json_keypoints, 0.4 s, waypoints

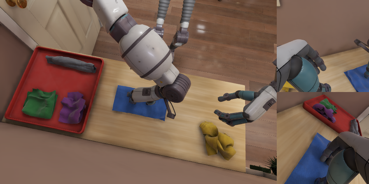R 801 -165 21, -1 0 -100, -3 -100 0, 46, tips 21 25 153, 30 91 155, 6 91 154. L 809 150 182, -11 -56 -82, -98 19 1, 38, tips 22 -29 154, 30 -87 155, 5 -88 155. Base. Camera 980 -177 765, -29 -1 -96, -14 99 3
{"right": {"points": [801.3, -164.1, 140.9, 801.6, -131.5, 20.8, 799.8, -197.6, 21.0], "thumb": [21.1, 24.6, 153.2], "index": [29.8, 91.0, 154.9], "middle": [5.9, 91.3, 154.1]}, "left": {"points": [822.5, 217.2, 280.1, 780.8, 154.9, 182.0, 837.6, 144.2, 181.7], "thumb": [21.6, -29.3, 153.6], "index": [29.8, -87.3, 154.8], "middle": [5.5, -87.7, 154.8]}, "base": [0.0, 0.0, 0.000]}

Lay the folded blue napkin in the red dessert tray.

{"right": {"points": [801.7, -164.1, 136.5, 801.3, -136.4, 16.4, 800.0, -192.3, 16.6], "thumb": [21.1, 29.0, 153.2], "index": [29.7, 83.8, 154.1], "middle": [5.9, 87.8, 154.1]}, "left": {"points": [823.3, 217.1, 279.6, 781.8, 154.8, 181.6, 838.1, 144.2, 181.2], "thumb": [21.8, -29.2, 153.6], "index": [29.8, -87.4, 154.8], "middle": [5.5, -87.8, 154.7]}, "base": [-0.1, 0.1, 0.000]}
